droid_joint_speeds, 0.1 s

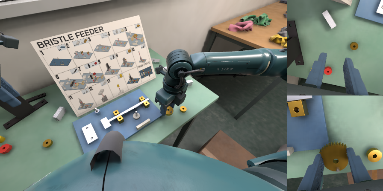R joints 82 49 -91 125 -99 87 47, 354 -165 851, 0 0 -100, 49 -87 0, 39. L joints 130 63 -122 114 -73 87 -19, 399 299 984, 0 0 -100, -90 -43 0, 30. Torso joints 335. Base. Head -12 50. Camera 105 -16 1259, 63 -13 -77, -21 -98 0

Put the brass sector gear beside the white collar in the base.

[0.08, -0.67, 0.05, -0.14, 0.11, 0.13, 0.72, 0.73, -0.01, 0.00, 0.00, 0.01, -0.01, -0.01, 0.01, 0.73, 0.005, 0.000, 0.000, 0.00, 0.00, 0.00]
